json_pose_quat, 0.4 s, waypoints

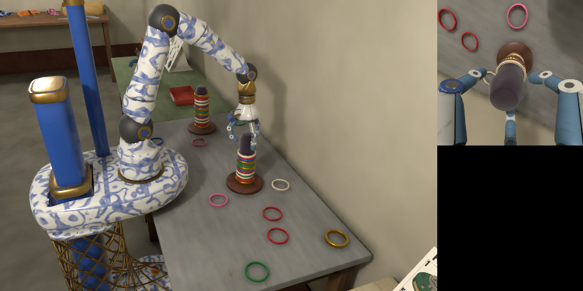R 456 -1 199, 2 -12 -99, 2 99 -12, 75, tips 0 -54 149, 36 23 141, -35 21 141. Base. Camera -9 -990 837, 29 80 -52, 95 -33 2
{"arm": {"position": [0.456, -0.001, 0.199], "rotation": [0.009, 0.010, 0.998, -0.062], "gripper": 0.075, "thumb": [0.000, -0.054, 0.149], "index": [0.036, 0.023, 0.141], "middle": [-0.035, 0.021, 0.141]}, "base": [0.000, 0.000, 0.000]}

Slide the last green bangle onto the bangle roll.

{"arm": {"position": [0.456, -0.001, 0.274], "rotation": [0.008, 0.011, 0.998, -0.062], "gripper": 0.094, "thumb": [0.000, -0.059, 0.146], "index": [0.044, 0.026, 0.147], "middle": [-0.046, 0.026, 0.147]}}
